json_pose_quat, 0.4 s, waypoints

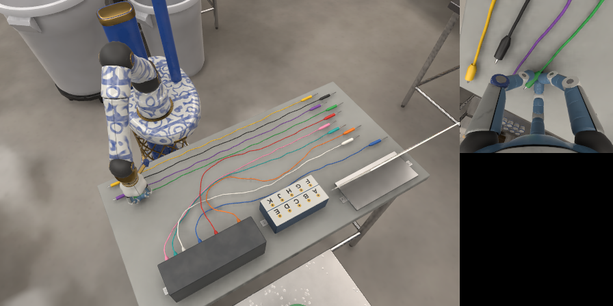R 404 -203 894, -11 0 -99, 99 13 -11, 6, tips 0 -12 145, 6 8 143, -5 8 143. Base. Camera 1084 -131 2007, -51 24 -83, 47 88 -4
{"arm": {"position": [0.404, -0.203, 0.894], "rotation": [0.042, -0.658, -0.751, 0.036], "gripper": 0.006, "thumb": [0.000, -0.012, 0.145], "index": [0.006, 0.008, 0.143], "middle": [-0.005, 0.008, 0.143]}, "base": [0.000, 0.000, 0.000]}

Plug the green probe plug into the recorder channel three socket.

{"arm": {"position": [0.404, -0.201, 0.905], "rotation": [0.040, -0.645, -0.762, 0.033], "gripper": 0.015, "thumb": [0.000, 0.012, 0.131], "index": [-0.015, -0.009, 0.124], "middle": [0.015, -0.008, 0.124]}}
